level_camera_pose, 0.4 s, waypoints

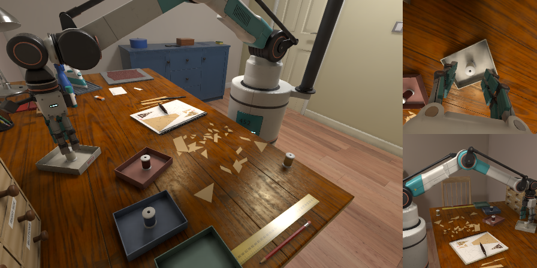R -394 348 484, 0 100 0, -71 0 70, 67. Camera 425, 2 53 85, 100 -5 0
R402587371500600500429500570067

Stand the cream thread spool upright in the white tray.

R407568374500600500429500570119
